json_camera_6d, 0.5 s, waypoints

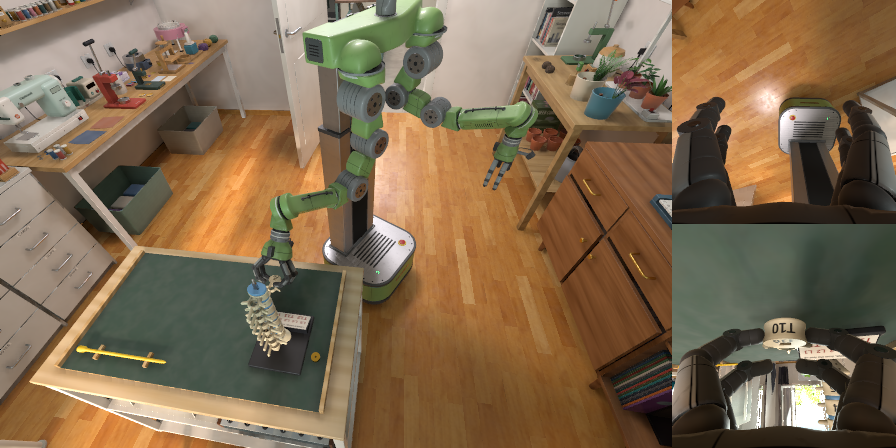R -204 194 967, -19 97 15, 93 23 -28, 38, tips 19 -26 131, 18 28 131, -18 20 128, -18 -20 128. L 645 -194 1215, 6 69 73, -63 59 -51, 126, tips 18 74 147, 18 -74 147, -18 -74 147, -18 74 147. Base. Camera 877, -6 -69 -72
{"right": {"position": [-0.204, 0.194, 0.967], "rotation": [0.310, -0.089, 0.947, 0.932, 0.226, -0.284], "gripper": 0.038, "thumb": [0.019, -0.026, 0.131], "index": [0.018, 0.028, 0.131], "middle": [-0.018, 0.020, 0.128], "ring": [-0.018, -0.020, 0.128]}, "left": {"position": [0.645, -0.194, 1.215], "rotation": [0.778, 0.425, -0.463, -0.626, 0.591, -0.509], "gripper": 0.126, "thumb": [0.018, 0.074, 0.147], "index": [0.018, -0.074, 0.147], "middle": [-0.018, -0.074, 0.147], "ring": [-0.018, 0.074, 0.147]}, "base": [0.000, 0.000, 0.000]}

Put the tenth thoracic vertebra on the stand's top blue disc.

{"right": {"position": [-0.206, 0.144, 0.833], "rotation": [0.275, -0.097, 0.957, 0.948, 0.190, -0.254], "gripper": 0.023, "thumb": [0.019, -0.023, 0.129], "index": [0.018, 0.024, 0.130], "middle": [-0.018, 0.023, 0.129], "ring": [-0.018, -0.023, 0.129]}, "left": {"position": [0.645, -0.194, 1.215], "rotation": [0.778, 0.425, -0.463, -0.626, 0.591, -0.509], "gripper": 0.126, "thumb": [0.018, 0.074, 0.147], "index": [0.018, -0.074, 0.147], "middle": [-0.018, -0.074, 0.147], "ring": [-0.018, 0.074, 0.147]}, "base": [0.000, 0.000, 0.000]}
